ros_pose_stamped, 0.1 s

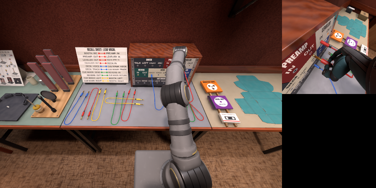R 661 -90 219, 39 32 -86, 2 -94 -34, 2, tips 16 27 90, 15 47 92, 5 37 53. Base. Head 0 49. Camera 18 159 711, 66 0 -75, 0 -100 0
pose: {position: {x: 0.6608, y: -0.0904, z: 0.2188}, orientation: {x: -0.964, y: 0.026, z: -0.200, w: 0.173}}
gripper: {position: 0.0024}
thumb: {thumb_x: 0.0155, thumb_y: 0.0275, thumb_z: 0.0898}
index: {index_x: 0.0155, index_y: 0.0475, index_z: 0.0922}
middle: {middle_x: 0.0051, middle_y: 0.0375, middle_z: 0.0526}
base: {forward: 0.0000, left: 0.0000, turn_left: 0.000}
head: {pan: -0.001, tilt: 0.851}

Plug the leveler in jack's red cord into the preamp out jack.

pose: {position: {x: 0.6620, y: -0.0920, z: 0.2188}, orientation: {x: -0.968, y: 0.041, z: -0.180, w: 0.170}}
gripper: {position: 0.0000}
thumb: {thumb_x: 0.0162, thumb_y: 0.0324, thumb_z: 0.0877}
index: {index_x: 0.0164, index_y: 0.0423, index_z: 0.0898}
middle: {middle_x: 0.0051, middle_y: 0.0375, middle_z: 0.0525}
base: {forward: 0.0001, left: 0.0000, turn_left: 0.000}
